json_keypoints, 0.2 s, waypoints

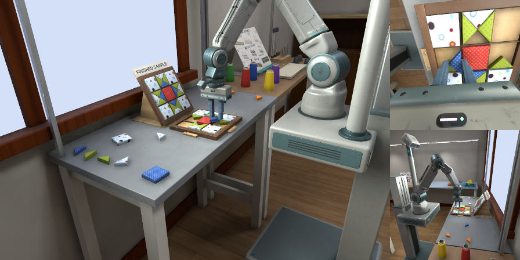R 397 194 888, -1 0 -100, 100 6 -1, 27. Base. Camera -170 1061 1300, 56 -72 -41, -80 -60 -4
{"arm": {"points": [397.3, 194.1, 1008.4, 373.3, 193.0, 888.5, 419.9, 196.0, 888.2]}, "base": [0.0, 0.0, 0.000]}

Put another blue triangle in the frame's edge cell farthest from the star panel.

{"arm": {"points": [396.8, 194.1, 998.2, 375.7, 193.5, 878.3, 416.4, 195.7, 878.1]}}
